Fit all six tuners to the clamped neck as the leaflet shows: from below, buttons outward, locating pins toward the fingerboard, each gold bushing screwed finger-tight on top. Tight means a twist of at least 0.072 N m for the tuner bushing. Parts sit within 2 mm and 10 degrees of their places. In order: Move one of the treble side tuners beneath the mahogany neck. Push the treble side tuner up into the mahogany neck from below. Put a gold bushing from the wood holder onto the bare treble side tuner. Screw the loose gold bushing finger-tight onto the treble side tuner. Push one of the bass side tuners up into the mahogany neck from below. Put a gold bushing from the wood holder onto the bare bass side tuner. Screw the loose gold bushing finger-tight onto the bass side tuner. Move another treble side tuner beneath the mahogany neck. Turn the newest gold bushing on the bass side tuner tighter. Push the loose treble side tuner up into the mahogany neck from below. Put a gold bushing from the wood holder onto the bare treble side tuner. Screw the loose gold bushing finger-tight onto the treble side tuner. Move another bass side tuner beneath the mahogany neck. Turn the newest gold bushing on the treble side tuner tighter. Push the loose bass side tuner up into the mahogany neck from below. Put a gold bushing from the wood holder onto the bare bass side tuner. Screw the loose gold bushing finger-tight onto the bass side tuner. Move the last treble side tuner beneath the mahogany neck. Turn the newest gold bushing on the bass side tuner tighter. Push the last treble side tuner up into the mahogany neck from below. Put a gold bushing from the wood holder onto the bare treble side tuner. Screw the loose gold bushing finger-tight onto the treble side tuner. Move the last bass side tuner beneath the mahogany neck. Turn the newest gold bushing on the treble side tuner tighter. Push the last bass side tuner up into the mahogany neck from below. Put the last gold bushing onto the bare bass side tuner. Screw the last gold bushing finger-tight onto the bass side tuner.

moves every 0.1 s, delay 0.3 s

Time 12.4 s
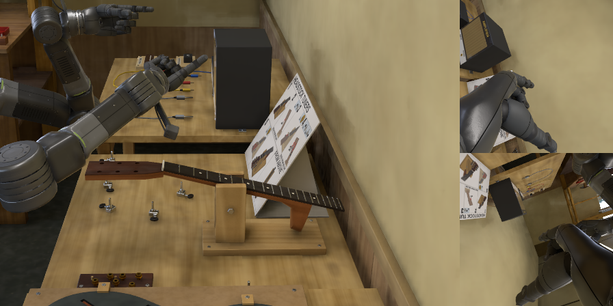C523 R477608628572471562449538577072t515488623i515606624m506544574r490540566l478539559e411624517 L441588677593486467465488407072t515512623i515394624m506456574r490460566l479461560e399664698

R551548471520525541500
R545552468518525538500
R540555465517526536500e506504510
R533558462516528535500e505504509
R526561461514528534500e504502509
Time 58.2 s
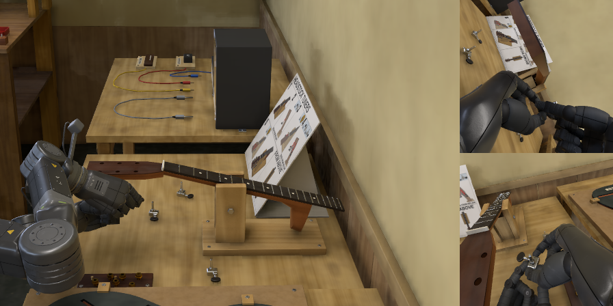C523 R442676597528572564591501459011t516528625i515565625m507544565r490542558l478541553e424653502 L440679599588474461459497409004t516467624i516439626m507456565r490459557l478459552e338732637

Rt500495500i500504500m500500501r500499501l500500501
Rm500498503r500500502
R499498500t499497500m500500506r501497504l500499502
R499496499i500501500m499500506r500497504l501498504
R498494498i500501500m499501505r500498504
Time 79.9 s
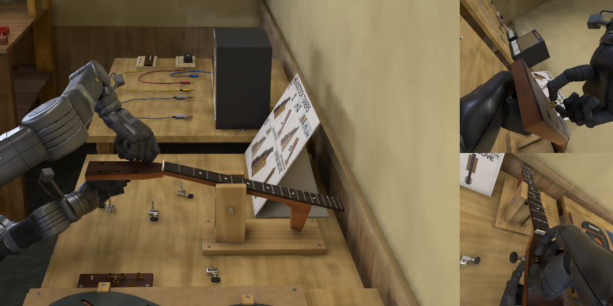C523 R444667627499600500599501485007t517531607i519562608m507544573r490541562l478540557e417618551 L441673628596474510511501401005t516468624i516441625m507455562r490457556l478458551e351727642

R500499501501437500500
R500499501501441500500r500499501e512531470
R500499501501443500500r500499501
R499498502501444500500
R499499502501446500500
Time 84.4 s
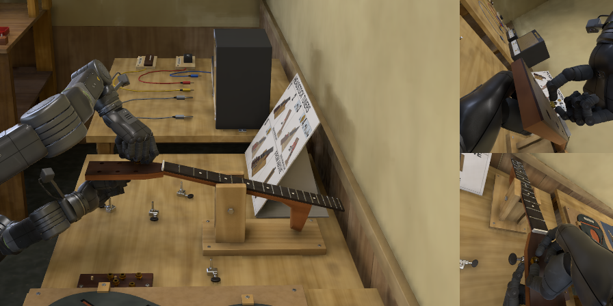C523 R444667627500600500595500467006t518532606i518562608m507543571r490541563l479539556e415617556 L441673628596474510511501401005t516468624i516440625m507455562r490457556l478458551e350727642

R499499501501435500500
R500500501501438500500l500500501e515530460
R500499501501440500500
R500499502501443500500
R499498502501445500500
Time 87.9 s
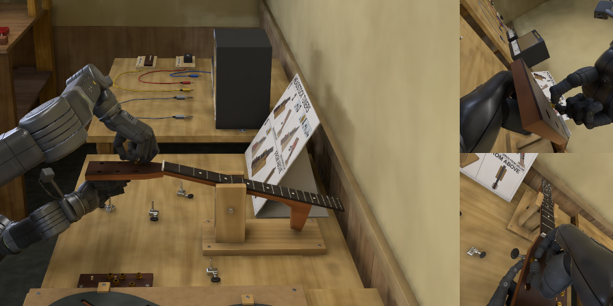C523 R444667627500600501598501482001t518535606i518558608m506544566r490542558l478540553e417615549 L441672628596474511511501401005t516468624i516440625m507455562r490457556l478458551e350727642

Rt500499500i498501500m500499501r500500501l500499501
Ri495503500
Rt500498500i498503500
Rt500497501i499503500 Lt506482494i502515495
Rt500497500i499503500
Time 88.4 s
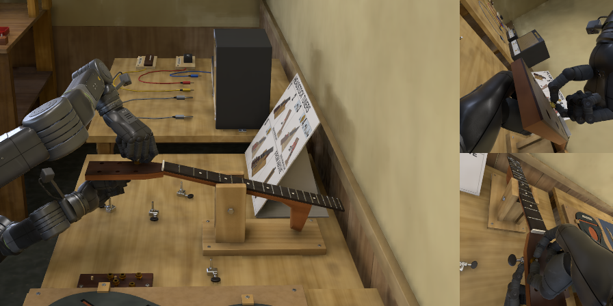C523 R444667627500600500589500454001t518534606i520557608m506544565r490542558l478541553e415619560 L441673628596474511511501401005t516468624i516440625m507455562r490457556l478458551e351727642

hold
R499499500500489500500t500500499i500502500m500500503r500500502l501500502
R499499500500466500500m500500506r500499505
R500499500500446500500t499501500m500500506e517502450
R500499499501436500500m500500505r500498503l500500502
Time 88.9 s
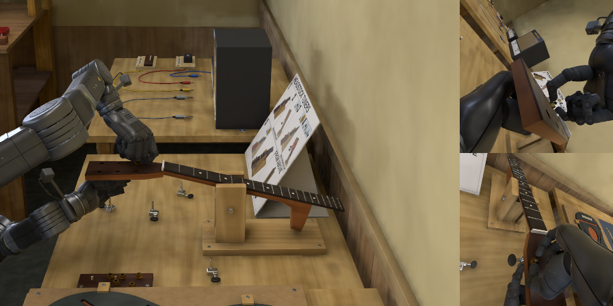C523 R444667627500600500589500455007t518531606i518562608m506544566r490542559l478540553e415619560 L441672628596474511511501401005t516468624i516440625m507455562r490457556l478458551e351727642

R500498500501435500500m500500502r500500502
R499500501501436500500m500500502r500500502l500500502e516525452
R500499502501438500500m500500501r500500502l500500502
R499498502501441500500
R500497502501443500500
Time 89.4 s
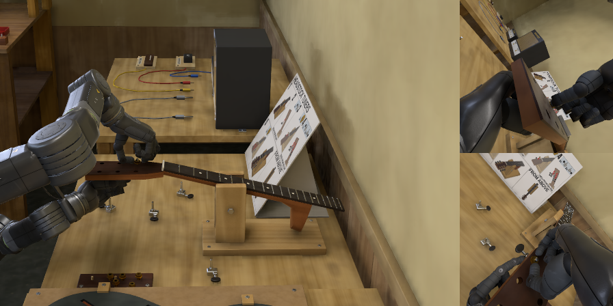C523 R444667627500600499585501552006t517532606i518563608m506543574r490541565l478540557e424625535 L441672628596474511511501401005t516467624i516440625m507455562r490457556l478458551e350727642

R499498502501445500500l500499501
R499499502501445500500l501499501
R498499502501444500500
R498499502500443500500
R497499502500444500500t500504500i500495499
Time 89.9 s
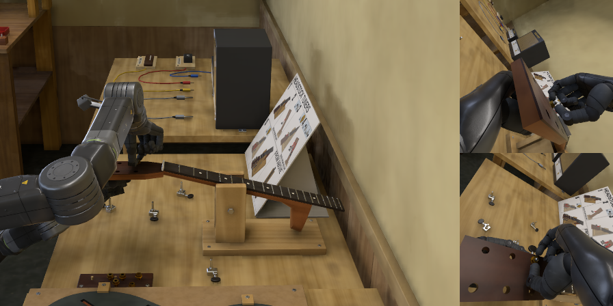C523 R444667628500600499507501600006t517532606i518563608m506543574r490540566l478539559e428639531 L441672628596475511511501401004t516467624i516440625m507455562r490457556l478458551e351727642

R497499502500448500500
R497500501500453499500t500504500i500495500
R497500500500462499500t500498500i500499500e482484550
R497500500500477499500t500502498i500497498m500500499r500500499
Ri501497498m500500498r500500498l500500499
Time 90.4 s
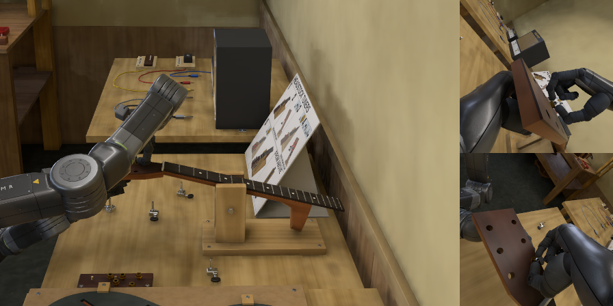C523 R444667628499600500433499574002t518534606i518559608m506543574r490540566l479539559e426644549 L441672628596474511511501401004t516467624i516440625m507455562r490457556l478458551e351727642

Ri501497499m500500498r500500497l500500498
R499499499499506499500t501503499i501497499m500500498
R500499499499521500500t501504499i501496498m500500498r500501498l500500498
R500499499500536500500t500505499i500495498m500500498
R500499498500547500500t500506498i500494498m500500498r500501498l500501499e516507444
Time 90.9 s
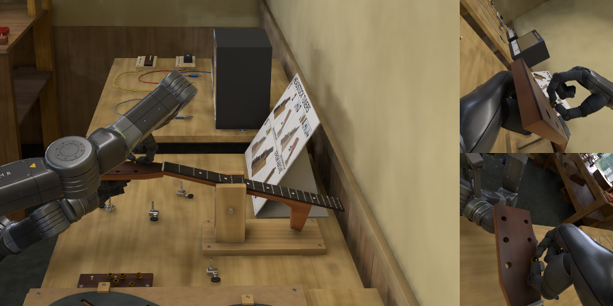C523 R444667629500600501415500553001t517534605i519558607m506543572r490540564l479539558e421640561 L441672628596474511511501401004t516467624i516440625m507455562r490457556l478458551e350727642

R500499498500554499500i501493497l500501499
R500500499500557500500t501507497m500500499
R500500499501557500500i502492495m500500499l500500499e501485459
R500500498501555500500t501508496i502491495m500501499r499500499
R499500498501555499500e493469480
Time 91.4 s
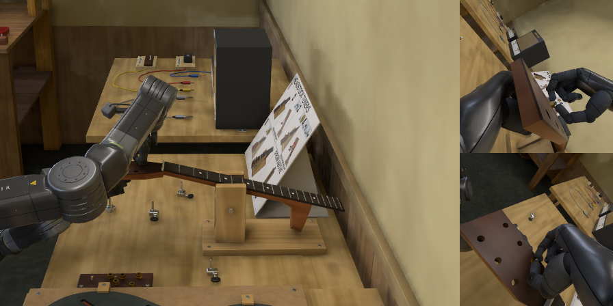C523 R444667628500600499477501597001t518535606i519558608m506543569r490541561l478540556e428641537 L441672628596474510511501401004t516467624i516440625m507455562r490457556l478458551e350727642

R498500498501555499500
R498500499500556499500t500510495i501489494m500500498r500501499l501500499
R498500499500557500500e488468522
R498500499500560500500
R498500499500563499500t501511494i501488493m500500499r500500498l500501499
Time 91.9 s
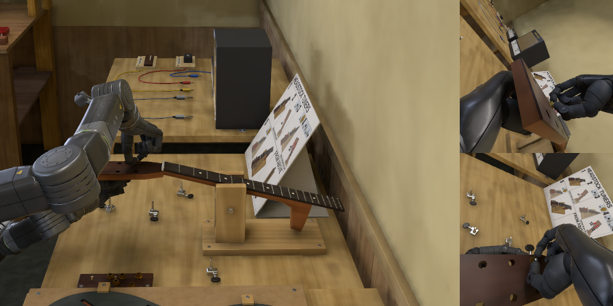C523 R444667627500600500563500578001t518535606i520558608m506544568r490541560l478540555e425628530 L441672628596474511511501401004t516467624i516440625m507455562r490457556l478458551e350727642

R498500499499565499500e481480555
R498500499499566499500t501513494i502487492m500500499l500501499
R497499499499560500500
R498499499499538500500t501514493i503486491m500500499r500501499l500500499e492509536
Rt501509495i502490494
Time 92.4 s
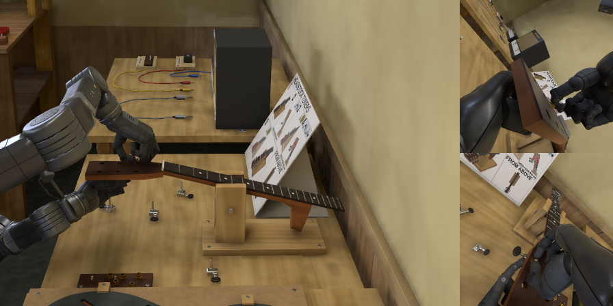C523 R444667627500600501599501487001t518535606i518558608m506544566r490542558l478541553e417617550 L441672628596474511511501401004t516467624i516440625m507455562r490457556l478458551e351727642

Rt500502499i500497499r500499500l500500501
Rt500499500i500501500m500500501r500499501l500500501
Rt500498500i500502500
Rt500498500i500503500
Rt500497500i499503500
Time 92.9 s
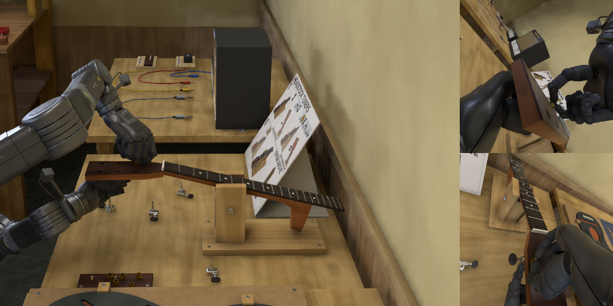C523 R444667627500600501589501455001t518535606i518557608m506544565r490541558l478541553e415619559 L441672628596474510511501401004t516467624i516440625m507455562r490457556l478458551e350727642

hold
Rt500499500i500502500m500499504r500500502l501499502
R499499500500483499500m500500506l501499503
R500499500500459499500m500500506l500500503e512498464
R500498500500441500500m500500504r500500502l500500503
R500498500500436500500 Lt505482494
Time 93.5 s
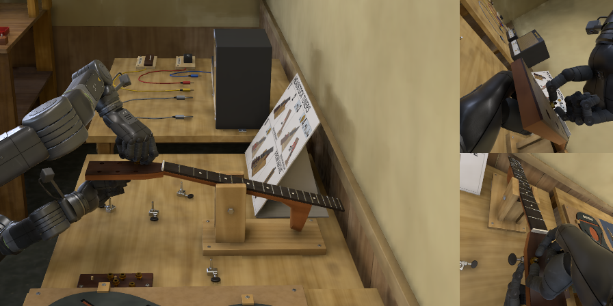C523 R444667627500600500589500455006t518531606i518561608m506544567r490541559l478541554e415619559 L441672628596474511511501401004t516467624i516440625m507455562r490457556l478458551e350727642

R500499501500435500500m500500502r500500502e517519448
R500499501500436500500r500500502
R499498501500439500500r500500502l500499501
R499499501501442500500r500500502
R500499502501444500500
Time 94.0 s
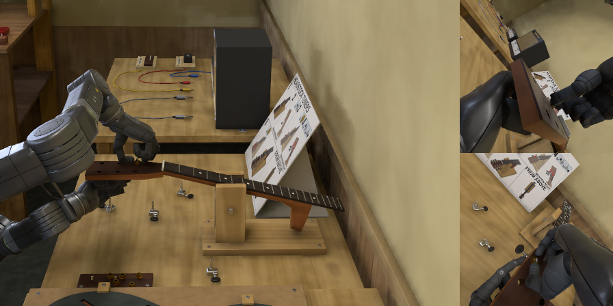C523 R444667627500600499592500539006t518531606i518562608m506543573r490541562l478540558e422622538 L441672628596474511511501401004t516467624i516440625m507455562r490457556l478458551e351727642

R500499502501445500500r500499501l501500501
R499499503501445501500r500499501
R498499502500444500500
R498499502500443500500i500499500
R497499501500444500500t499505501i500495500
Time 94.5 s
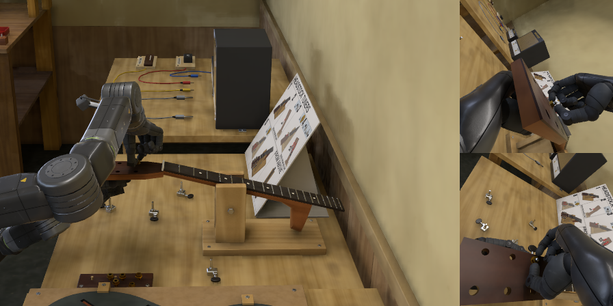C523 R444667628501600499520501598006t518531606i518562608m506543574r490541565l478539559e427637530 L441672628596474511511501401004t516467624i516440625m507455562r490457556l478458551e350727642

R497499501500450500500
R497500501500454500500t500504500i501495500
R497500501500467500500t501501498i501496498e482484546
R497500500499483499500t501501498i501496497m500500498r500500499l500500499
Rt500502498i500498498m500500497r500500498l500500498
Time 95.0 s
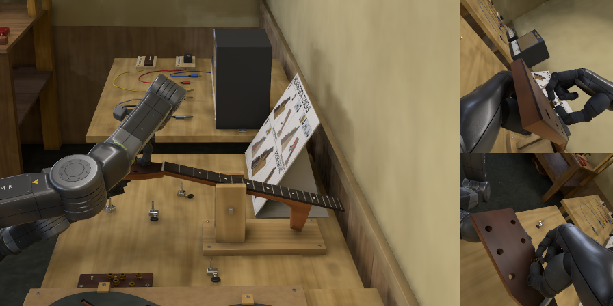C523 R444667628500600500429500571002t517534607i518559609m506543574r490540566l479539560e424642555 L441672628596474511511501401004t516467624i516440625m507455562r490457556l478458551e350727642

R499499499t500504499i500497499
R500499499500510500500m500500498r500500498l500500498
R500499499500526500500t500505498i501495498m500500498
R500500499500540500500t500506497i501494497r500501498l500500498
R500500499500549499500t500507497m500500498
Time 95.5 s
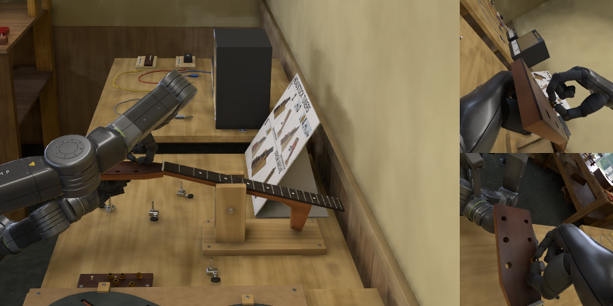C523 R444667629500600500416500554001t518534606i518557608m507544572r490540564l479540558e422639560 L441672628596474511511501401004t516467624i516440625m507455562r490457556l478458551e350727642

R500500498500555499500t501507497e510498445
R500499498501557500500t501508497i502492496r500500499
R500499498501557500500e499479461
R499500498501555500500t501509496i502491495m500500499r500500499l500501499
R498500499501554499500
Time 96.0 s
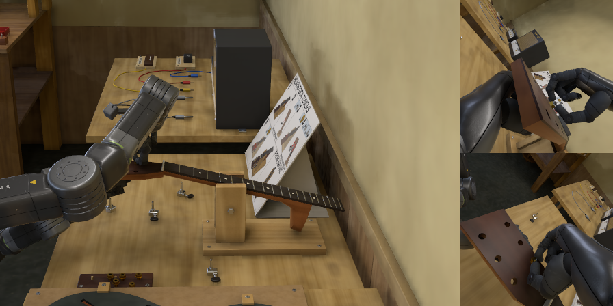C523 R444667628501600499472501596001t518535606i518557608m507544569r490541562l478540556e428640536 L441672628596474510511501401004t516467624i516440625m507455562r490457556l478458551e350727642

R498500499501553499500t500510495i501490494m500500498r500501498l501501499
R498500499500555500500e488465512
R498500499500557500500t500511494i501488493l500500499
R498500499500560499500
R498500499500564499500e484478547
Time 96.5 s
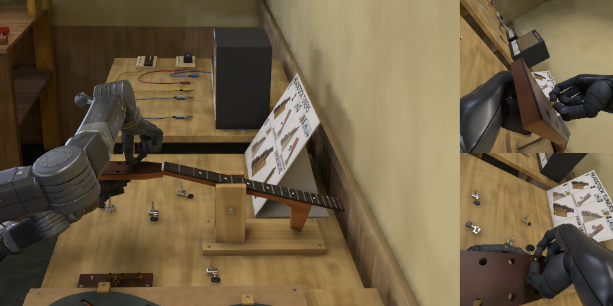C523 R444667628500600500551500586001t518535606i519558608m507544568r490541560l478541555e425629529 L441672628596474511511501401004t516467624i516440625m507455562r490457556l478458551e351727642

R498500499499565499500t501512493i503487492m500501499r499500499l500500499
R498500499499566499500
R498499499499555499500t501514492i503486491m500501498r500501498e488509551
R498499499499533499500
R499499499499513500500t501508496i502491495r500500499e501513514
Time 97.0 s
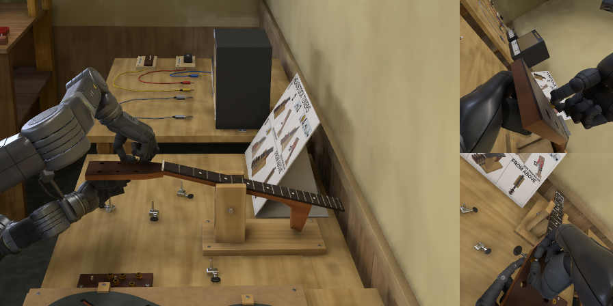C523 R444667627500600501600501493001t518535606i518558608m507544566r490542559l478541553e416616552 L441672628596474511511501401004t516467624i516440625m507455562r490457556l478458551e350727642

Rt500501500i500499500m500500501r500499501
R500500499500500500500t500499500i500501500
Rt500498500i499502500
Rt500497500i499503500
R499499500t500497501i499503500
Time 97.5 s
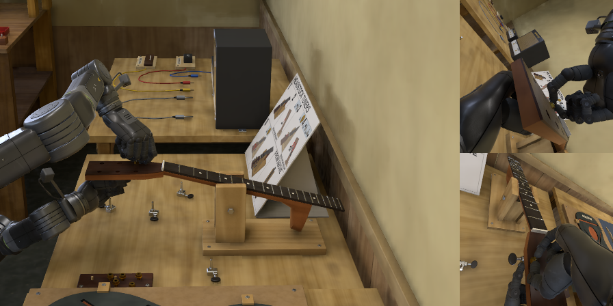C523 R443667627500600500589500454001t518535606i519557608m507545565r490542558l478541553e415620560 L441672628596474511511501401004t516467624i516440625m507455562r490457556l478458551e351727642

Rt500497501
Rt500499500i500502500m500499502r500500502l500500502
Rt500501500m500499505r500500503l500499504
R499499500500490500500m500500506r500500504
R500499500500470500500m500500505r500500503l501499504
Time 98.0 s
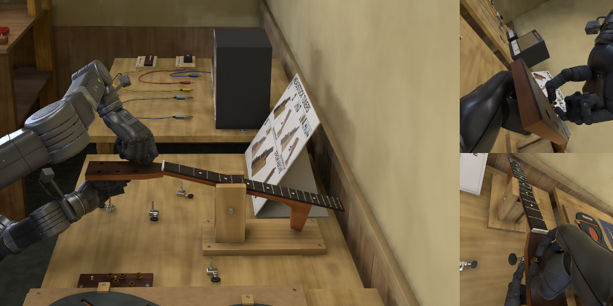C523 R444667627500600500589500455007t518531607i518561608m507545566r490542558l478541553e416621560 L441672628596474511511501401004t516467624i516440625m507455562r490457556l478458551e351727642

R500499499500452500500t499500500m500500504e514499456
R500498499500443500500i500500499r500500502
R500498500500441500500l500500501
R500499501500441500500r500500502e515520454
R500499501501441500500r500499501
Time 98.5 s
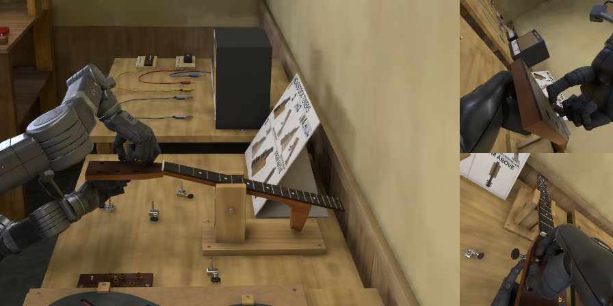C523 R444667627500600500600500497006t518532607i518562608m507544573r490542563l479539558e419620551 L441672628596474510511501401004t516467624i516440625m507455562r490457556l478458551e351727642

R499499501501442500500r500499501
R499499501501444500500r500499501
R499499502500445500500
R499498502500446500500e506526507
R499499502500445501500
